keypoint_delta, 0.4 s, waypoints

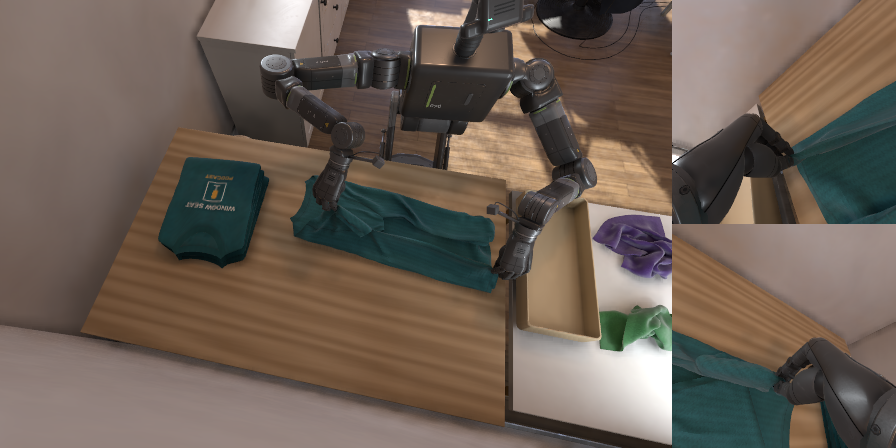R -19 920 465, -3 100 -6, -48 -6 -87, 0, tips 14 39 125, 22 50 126, 6 50 127, -13 47 122, -28 49 109. L 461 986 286, -1 100 -6, 27 6 96, 0, tips 15 -41 125, 21 -53 127, 2 -50 127, -12 -47 122, -28 -49 110. Base. Camera 1070, -1 92 40, 100 1 0

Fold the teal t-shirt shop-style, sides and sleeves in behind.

R510520527497500496494499498t505538480i496477488m498487493r500500500l500500500 L504513517498499494498498494t506460479i498523489m504514492r500500500l500500500 B500500500
